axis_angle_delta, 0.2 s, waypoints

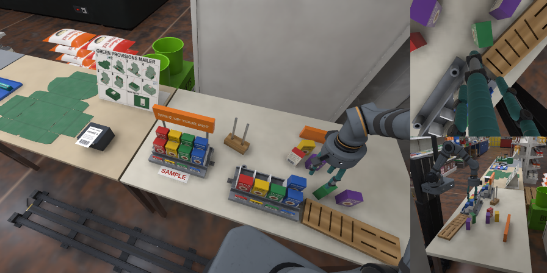R 478 -18 177, 3 -16 -99, 6 -99 16, 62. Base. Camera 2 207 817, 50 31 -81, 52 -85 0

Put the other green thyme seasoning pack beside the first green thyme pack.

position: 1.1 -2.0 -1.6; rotation: 0.91 0.08 -0.41 2.4
base: 0.0 0.0 0.0
